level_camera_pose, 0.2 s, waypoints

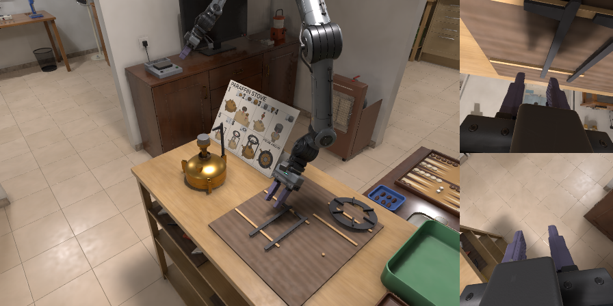R -259 541 1623, -64 76 -4, -7 0 100, 36. L 132 772 773, -52 77 -38, 60 1 -80, 34. Base. Camera 854, -1 59 81, 100 2 0
R435635656436576496493500600036 L533693443448577462560501420034 B500500500

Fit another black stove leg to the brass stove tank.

L535696440450577460563501422034
